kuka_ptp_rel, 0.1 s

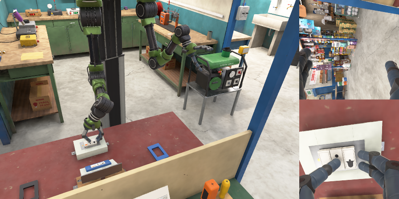R joints 25 3 94 -42 -92 -99, 421 -461 66, -1 -3 -100, 33 94 -3, 30, tips 0 -24 144, 12 23 147, -12 23 146. L joints 0 16 134 0 -115 0, 619 222 451, 97 0 -26, -26 0 -97, 126, tips 0 75 145, 12 -74 147, -12 -74 147. Torso joints 769. Base. Camera 1279 -858 921, -61 59 -54, 67 74 4

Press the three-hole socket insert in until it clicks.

R: PTP_REL {A1 0.02, A2 0.00, A3 0.85, A4 -0.01, A5 -0.63, A6 -0.54}
R: GRIP(32.0)
